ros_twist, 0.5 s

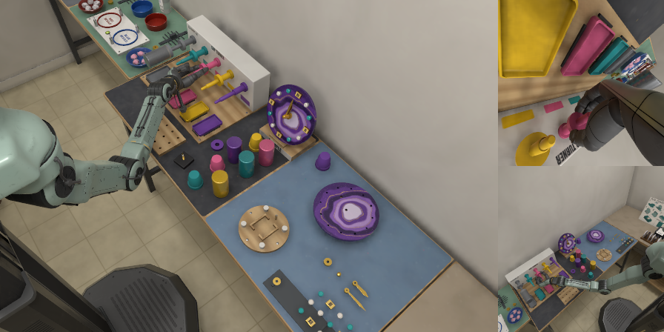R 760 451 114, 100 -1 0, 0 82 -57, 37, tips 20 27 148, 32 83 150, 8 83 149, -14 51 68. Base. Camera 131 -614 1210, 36 44 -82, 78 -63 1

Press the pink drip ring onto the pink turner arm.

twist: {linear: {x: 0.057, y: -0.003, z: 0.000}, angular: {x: 0.00, y: 0.00, z: 0.00}}
gripper: {position: 0.022}
thumb: {thumb_x: 0.000, thumb_y: 0.000, thumb_z: 0.000}
index: {index_x: 0.000, index_y: 0.000, index_z: 0.000}
middle: {middle_x: 0.000, middle_y: 0.000, middle_z: 0.000}
ring: {ring_x: 0.000, ring_y: 0.000, ring_z: 0.000}
cmd_vel: {linear: {x: -0.001, y: 0.000}, angular: {z: 0.004}}
